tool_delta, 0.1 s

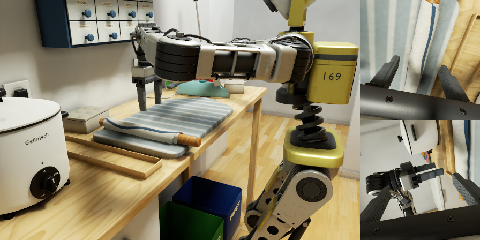R -42 167 1011, -49 17 -85, 9 99 15, 110. L -94 243 855, 0 100 0, -50 1 -87, 70. Base. Camera 380, 0 33 94, 100 1 0

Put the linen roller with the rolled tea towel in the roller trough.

R501500502500500500500 L500501539500500500500
